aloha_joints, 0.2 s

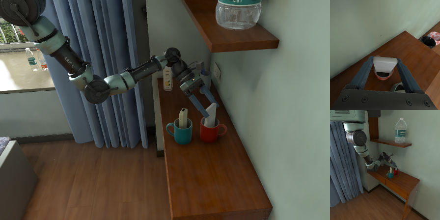R joints -49 18 -22 85 -39 -84 -110, 415 376 145, 75 -1 -66, -2 -100 -1, 61. Torso joints 608. Camera 732 -261 682, -51 60 -61, 78 63 -3
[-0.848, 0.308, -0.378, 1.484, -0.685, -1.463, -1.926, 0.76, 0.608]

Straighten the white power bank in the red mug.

[-0.848, 0.307, -0.378, 1.486, -0.685, -1.464, -1.927, 0.63, 0.608]
